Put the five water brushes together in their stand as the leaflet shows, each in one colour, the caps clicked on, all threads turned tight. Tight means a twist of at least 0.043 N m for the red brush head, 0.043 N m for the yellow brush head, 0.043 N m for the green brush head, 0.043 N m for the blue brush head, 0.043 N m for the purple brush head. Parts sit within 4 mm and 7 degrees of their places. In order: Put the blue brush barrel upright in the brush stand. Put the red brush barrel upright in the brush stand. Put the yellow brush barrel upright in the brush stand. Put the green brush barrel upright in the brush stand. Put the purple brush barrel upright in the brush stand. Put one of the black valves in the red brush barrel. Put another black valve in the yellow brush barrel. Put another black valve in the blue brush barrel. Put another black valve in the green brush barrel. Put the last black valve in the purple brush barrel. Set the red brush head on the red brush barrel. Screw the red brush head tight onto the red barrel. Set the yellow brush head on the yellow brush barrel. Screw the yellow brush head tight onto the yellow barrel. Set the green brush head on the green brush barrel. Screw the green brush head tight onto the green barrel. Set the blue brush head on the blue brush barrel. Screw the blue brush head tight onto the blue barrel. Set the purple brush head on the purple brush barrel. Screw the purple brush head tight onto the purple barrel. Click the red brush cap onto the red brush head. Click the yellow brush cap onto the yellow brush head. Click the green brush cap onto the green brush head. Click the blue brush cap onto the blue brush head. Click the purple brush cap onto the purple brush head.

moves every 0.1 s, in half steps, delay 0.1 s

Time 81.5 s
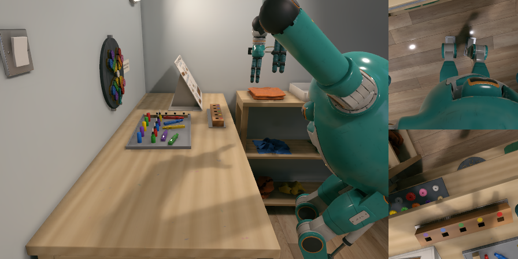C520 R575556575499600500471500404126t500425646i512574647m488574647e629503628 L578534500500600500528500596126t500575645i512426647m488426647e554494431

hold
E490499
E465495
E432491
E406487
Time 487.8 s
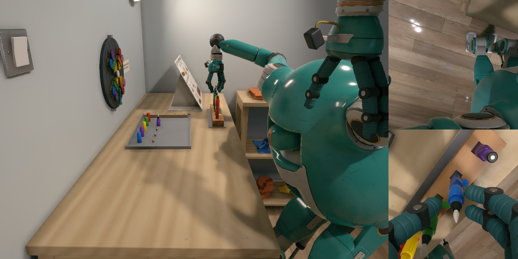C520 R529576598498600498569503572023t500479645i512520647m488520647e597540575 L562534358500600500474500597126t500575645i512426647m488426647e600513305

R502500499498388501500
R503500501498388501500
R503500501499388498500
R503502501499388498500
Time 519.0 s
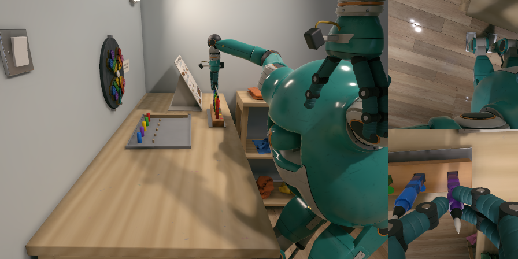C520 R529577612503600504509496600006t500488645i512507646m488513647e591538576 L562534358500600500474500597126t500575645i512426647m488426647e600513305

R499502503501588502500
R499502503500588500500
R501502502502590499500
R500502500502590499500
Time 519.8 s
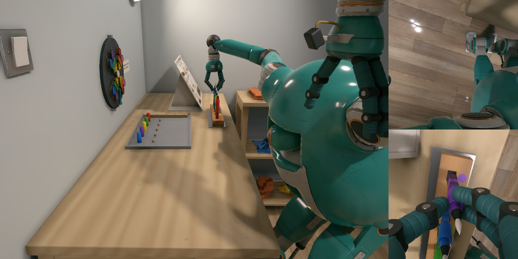C520 R529578612504600498599497516005t500488645i512507645m488513647e589537576 L562534358500600500475500597126t500575645i512426647m488426647e600513305

R501502502500590500500
R501502502501590502500
R501502502502588499500
R501502502502588499500
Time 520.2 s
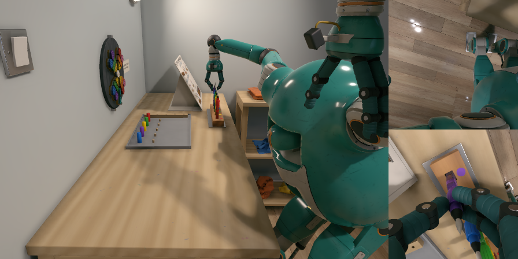C520 R529578613502600496587497452005t500488645i512507645m488513647e589536576 L562534358500600500474500597126t500575645i512426647m488426647e600513305

R500502500500590500500
R502502499501590502500
R503502501503588501500
R503502501502588499500
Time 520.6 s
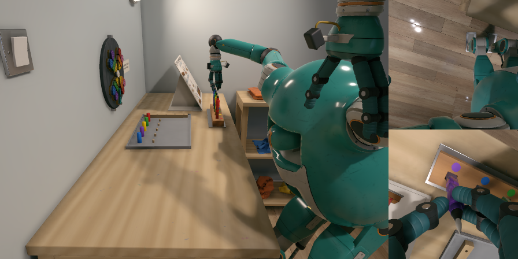C520 R529578613499600496539497408005t500488645i512507645m488513647e591535576 L562534358500600500474500597126t500575645i512426647m488426647e600513305

R502502499500590500500
R502502499501590502500
R502502499503588501500
R502500499500588500500
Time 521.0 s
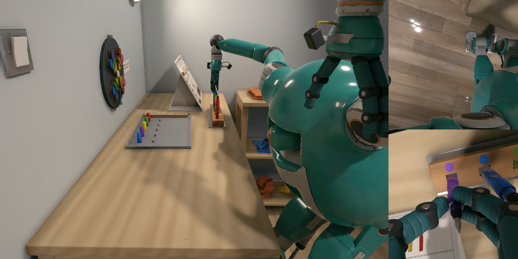C520 R530578613497600498474497403005t500488645i512507645m488513647e593534575 L562534358500600500474500597126t500575645i512426647m488426647e600513305

R500502500500588500500
R500502500500590500500
R501502497502590499500
R501502497503590501500
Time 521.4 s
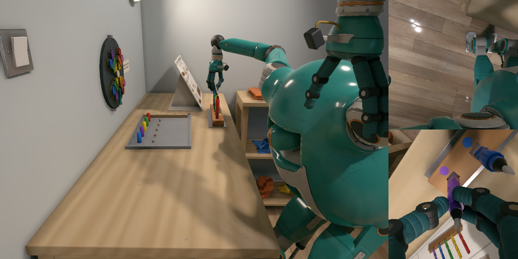C520 R530578613496600500421497439005t500488645i512507645m488513647e595532574 L562534358500600500474500597126t500575645i512426647m488426647e600513305

R499502498501588502500
R500502500500584500500
R500502500500564500500
R500502500500540500500
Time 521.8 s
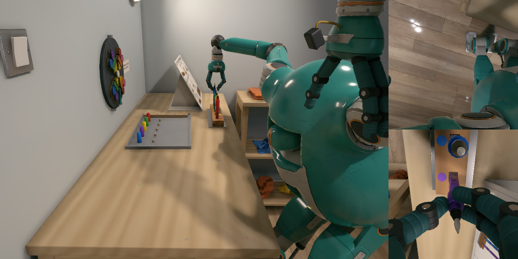C520 R530578612497600503400497499005t500488645i512507645m488513647e596529573 L562534358500600500474500597126t500575645i512426647m488426647e600513305

R500502500500518500500
hold
hold
Rt500508497i500498500m500489496
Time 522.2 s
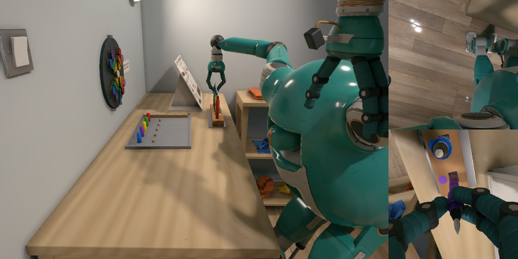C520 R530578612497600503402497518007t500487645i512507646m488514647e596528573 L562534358500600500474500597126t500575645i512426647m488426647e600513305

Rt500502499i500499500m500497499
Rt500499500i500501500m500501500
Rt500498500i500502500m500502500
Rt500497500i500504500m500503500
Rt500496500i500506500m500504500
Rt500494500i500511501m500506500
Rt500496500m500503500
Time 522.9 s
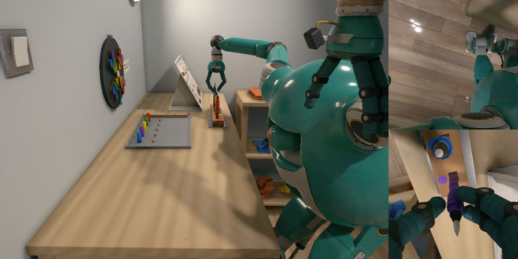C520 R530578612497600503402497518015t500483646i512512646m488517647e596529573 L562534358500600500474500597126t500575645i512426647m488426647e600513305

hold
Ri500502500
R500498500500496500500
R500496500500478500500e499524504
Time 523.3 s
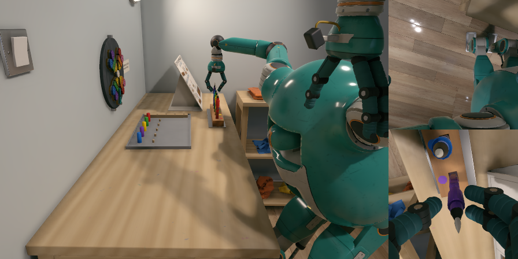C520 R530578612497600503402497517023t500480646i512519647m488520647e596529573 L562534358500600500474500597126t500575645i512426647m488426647e600513305

R501494502500456500500
R501490502497428499500e495518504
R501488502499404498500e491510505
R499492503499396498500
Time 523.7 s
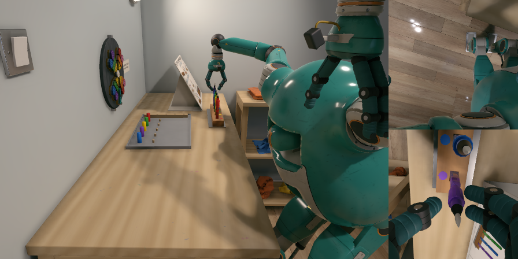C520 R530576613496600502403497477023t500480646i512519646m488520647e595532574 L562534358500600500474500597126t500575645i512426647m488426647e599513305

R499498503499394498500
R499500503499392498500
R496500501499392498500
R496500501499394498500
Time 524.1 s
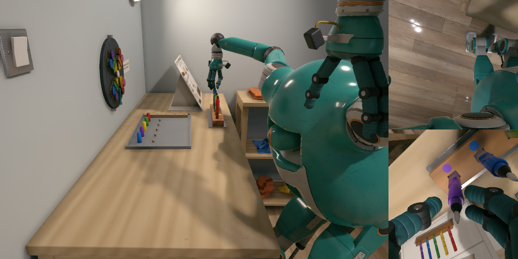C520 R530576613497600499448498414023t500480646i512519646m488520647e593534575 L562534358500600500475500597126t500575645i512426647m488426647e600513305

R498500501499394498500
R498500501500394500500
R497500499500392500500
R497500499500392500500
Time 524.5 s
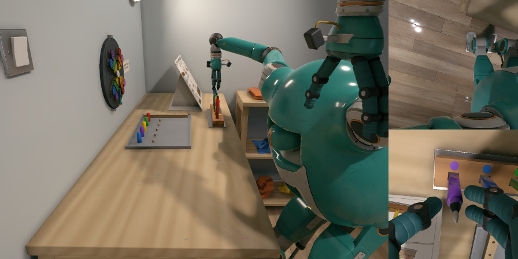C520 R529576613498600498524498403023t500480646i512519646m488520647e591534575 L562534358500600500474500597126t500575645i512426647m488426647e600513305

R497500499500392500500e494510502
R497500499500394500500
R499498496500394500500e498496501
R499498498500392500500
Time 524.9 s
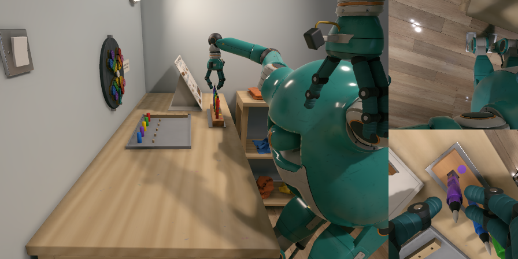C520 R529576613500600498586499450023t500480646i512519646m488520647e590536576 L562534358500600500474500597126t500575645i512426647m488426647e600513305

R499500498501394502500
R499500498499394503500
R501500497498394501500
R501500497500392500500
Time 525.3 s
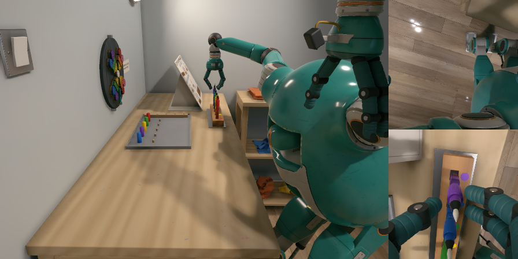C520 R529575612500600499596500526023t500480646i512519646m488520647e591535576 L562534358500600500475500597126t500575645i512426647m488426647e600513305

R501500497500394500500
R502500499498394501500
R502500499496394501500
R502500499496394501500
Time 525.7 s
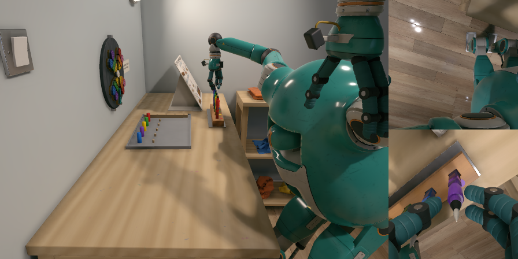C520 R529575612500600499549501587023t500480646i512519646m488520647e591536576 L562534358500600500474500597126t500575645i512426647m488426647e600513305

R502500499498392501500
R502500499498392501500
R502500499497394499500
R503506501497394499500
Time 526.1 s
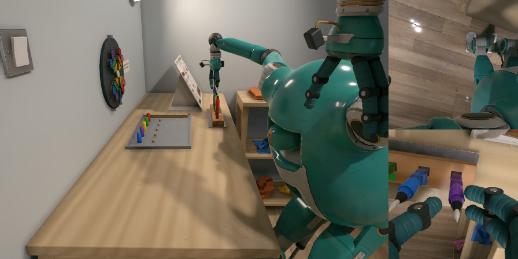C520 R529575612501600499472502596023t500480646i512519646m488520647e591537576 L562534358500600500474500597126t500575645i512426647m488426647e600513305

R503512501497400499500
R503510501498426501500
R501506502500456500500
R500504500500480500500
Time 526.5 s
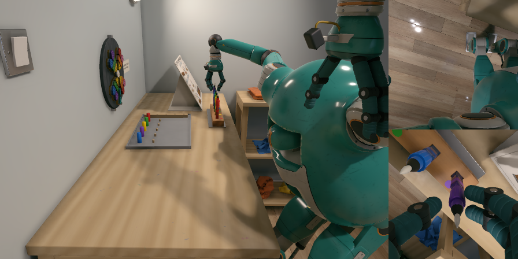C520 R530577612502600499421502561023t500480646i512519646m488520647e591537576 L562534358500600500474500597126t500575645i512426647m488426647e600513305

hold
R500500500
hold
Rt500505500i500495500m500494500
hold
Rt500505500i500495500m500494500
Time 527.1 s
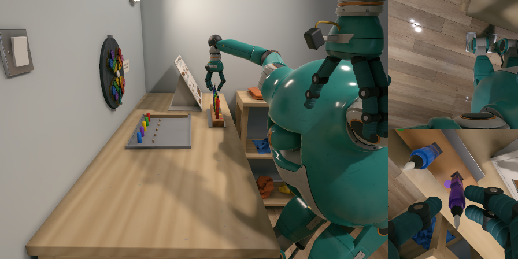C520 R530577612502600499418502557021t500481646i512518646m488519647e591537576 L562534358500600500474500597126t500575645i512426647m488426647e600513305

Rt500505500i500495500m500494500
Rt500505500i500495500m500494500
Rt500500499i500495500m500499499
Rt500505498i500497499m500496498
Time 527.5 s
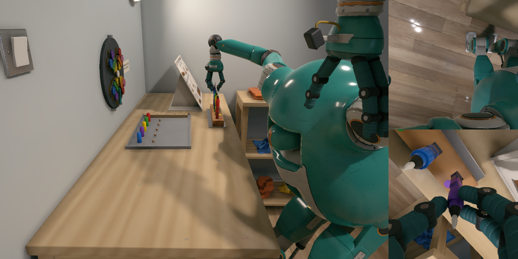C520 R530577612502600499418502557010t500486646i512513647m488513648e591537576 L562534358500600500474500597126t500575645i512426647m488426647e600513305

Rt500511495i500494497m500491496
Rt500516493i500491495m500489495
Rt500512495i500493496m500491496
R500500500500504500500i500493497m500491497
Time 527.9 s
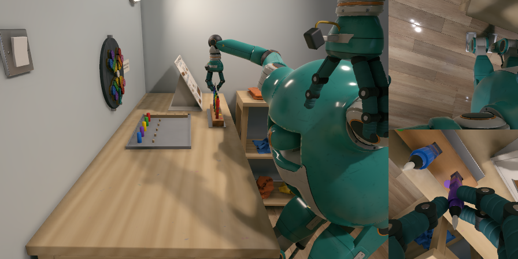C520 R530577612502600499418502557007t500487645i512511646m488511646e591537576 L562534358500600500474500597126t500575645i512426647m488426647e600513305

R500500500500522500500e498504501
R500500500500546500500
R499500498502574499500
R497500499502596499500
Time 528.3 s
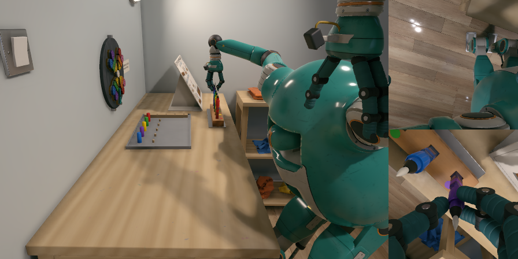C520 R530578612502600498429502570007t500488645i512512646m488512647e591538576 L562534358500600500474500597126t500575645i512426647m488426647e600513305

R497500499502604499500i500492497m500490496
R497500499500606500500t500513495i500491497m500489496e500504500
R497500499501606502500t500514494i500489496m500487495
R498500501503608501500t500515493
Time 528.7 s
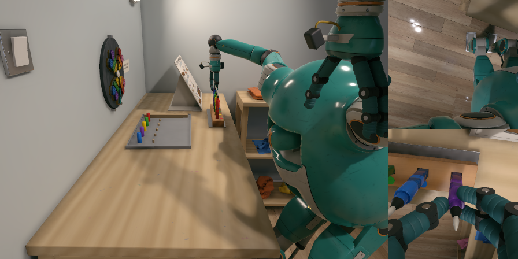C520 R529578612501600498495502600007t500488645i512512646m488512647e591538576 L562534358500600500474500597126t500575645i512426647m488426647e600513305

R498500501502608499500
R498500501502606499500
R498500501503606501500
R501500502503606501500
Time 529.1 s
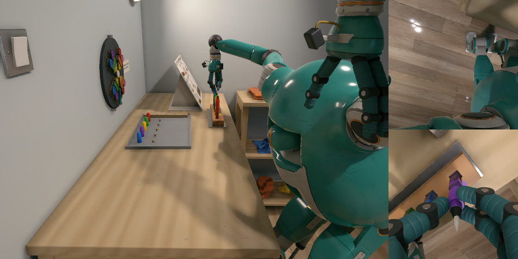C520 R529578612499600499568501573006t500488645i512511646m488511647e591537576 L562534358500600500474500597126t500575645i512426647m488426647e600513305

R501500502503608501500
R499502503502608499500e500502500
R501500502500606500500
R501500502503606501500
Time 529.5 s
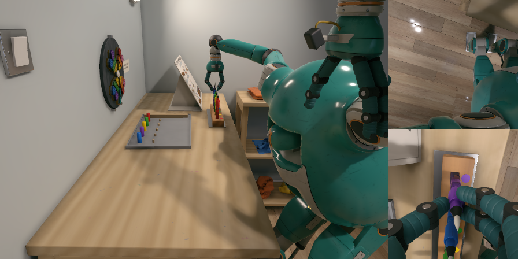C520 R529578612499600500600501503006t500488645i512511646m488511647e592536575 L562534358500600500475500597126t500575645i512426647m488426647e600513305

R501500504503608501500
R501500502502608499500
R501500502502606499500
R503500501503606501500
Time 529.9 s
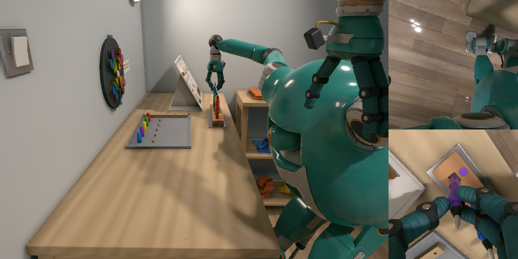C520 R529578613499600502572502431006t500488645i512511646m488511647e592535575 L562534358500600500474500597126t500575645i512426647m488426647e600513305

R503500501503608501500
R503500501500608500500
R502500499500606500500
R502500499502606499500e499496498
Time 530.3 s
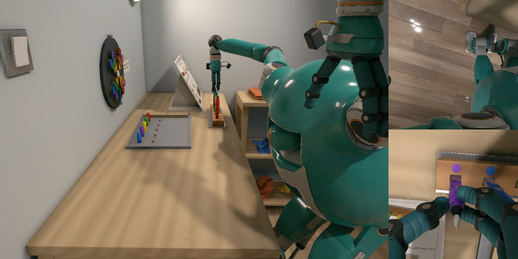C520 R529578613501600502502502400006t500488645i512511646m488511647e592533575 L562534358500600500474500597126t500575645i512426647m488426647e600513305

R502500499502606499500
R502500499502608499500
R502502499502608499500
R501502497503606501500
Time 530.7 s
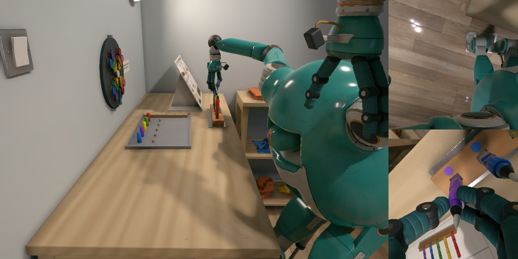C520 R530578613502600501430502429006t500488645i512511646m488511647e592532575 L562534358500600500474500597126t500575645i512426647m488426647e599513305

R501500497503606501500
R501500497502600499500e498500501
R499500498500572500500e499512503
R499500498500544500500e498522505
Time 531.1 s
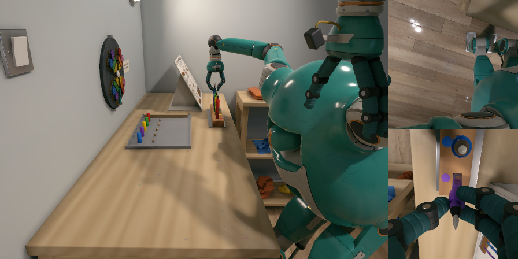C520 R530578612502600500400502498006t500488645i512511646m488511647e592530574 L562534358500600500474500597126t500575645i512426647m488426647e599513305

R500500500500520500500
hold
hold
Rt500513494
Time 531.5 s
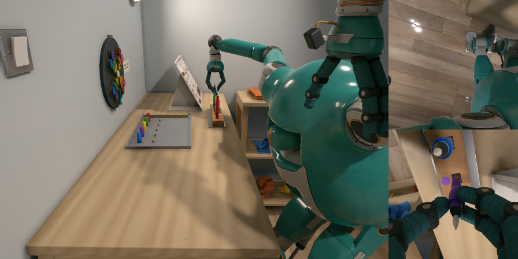C520 R530578612502600499402502518006t500488645i512511646m488511647e592533575 L562534358500600500475500597126t500575645i512426647m488426647e600513305

Rt500507497i500495498m500494498
Rt500499500i500501500m500501500
Rt500499500i500502500m500502500
Rt500498500i500503500m500503500
Rt500497500i500503500m500503500
Rt500494500i500506500m500507500
hold
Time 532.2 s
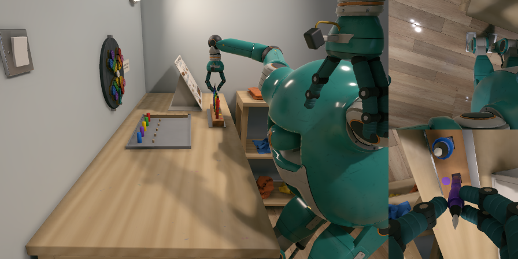C520 R530578612502600499402502518013t500485645i512515646m488515647e592533575 L562534358500600500474500597126t500575645i512426647m488426647e600513305

Rm500504500
Rm500501500
hold
R500498500500488500500
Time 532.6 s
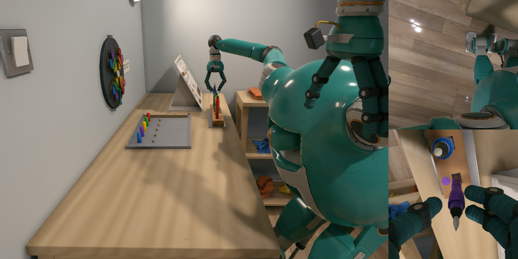C520 R530578612502600499402502518023t500480645i512519646m488520647e592533575 L562534358500600500474500597126t500575645i512426647m488426647e600513305

R500496500500468500500
R501492502499440498500
R501488502499412498500
R499490503497394499500
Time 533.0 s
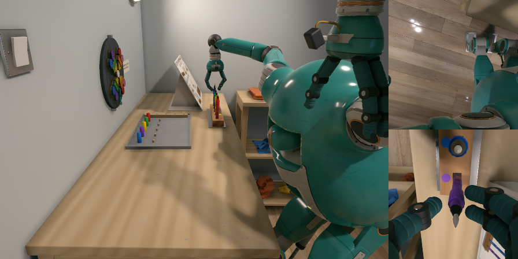C520 R530577612503600500401503485023t500480645i512520646m488520647e591533575 L562534358500600500474500597126t500575645i512426647m488426647e600513305

R499496503498388501500
R498500501498388501500
R498500501497390499500
R498500501497390499500
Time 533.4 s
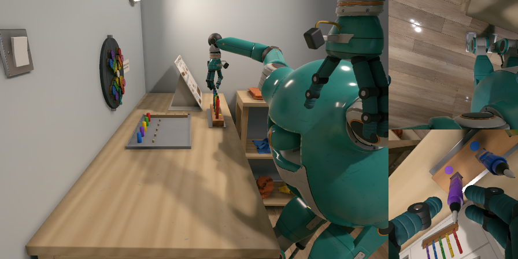C520 R530576613502600502444502417023t500480645i512520646m488520647e591533575 L562534358500600500474500597126t500575645i512426647m488426647e600513305

R498500501498388501500e503512501
R497500499500388500500
R497500499500388500500
R497500499497390499500
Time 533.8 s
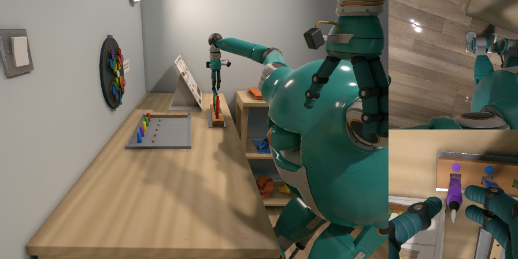C520 R529576613500600503523503403023t500480645i512520646m488520647e592535575 L562534358500600500474500597126t500575645i512426647m488426647e600513305

R497500499497390499500
R499500498498388501500
R499500498498388501500
R499500498497390499500
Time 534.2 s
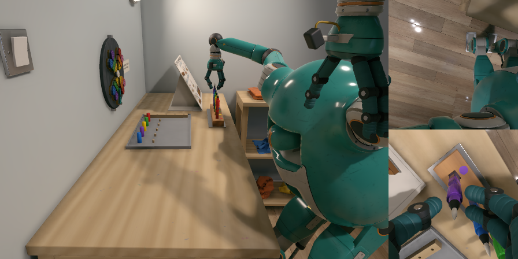C520 R529576612498600501587502451023t500480645i512520646m488520647e592536575 L562534358500600500474500597126t500575645i512426647m488426647e600513305

R499500498497390499500
R501500497498388501500e497512503
R501500497498388501500
R501500497498388501500
